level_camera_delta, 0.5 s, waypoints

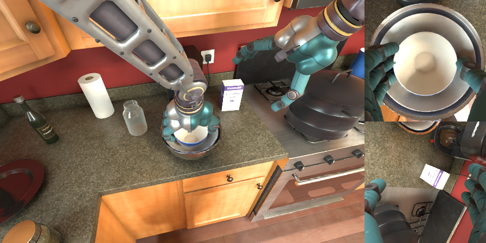R 265 321 556, -31 82 47, -45 -57 69, 185, tips 0 -108 232, 37 105 235, 0 106 235, -37 105 235. L 8 521 518, 2 91 42, 100 0 -3, 140, tips 0 86 232, 37 -69 235, 0 -82 234, -37 -78 235. Camera 644, -4 67 74, 100 5 0

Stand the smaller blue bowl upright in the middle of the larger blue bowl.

R500500501500500500499t500500500m500499500r500500500 L500502499500499500485t500493500i500501500m500505500r500504501
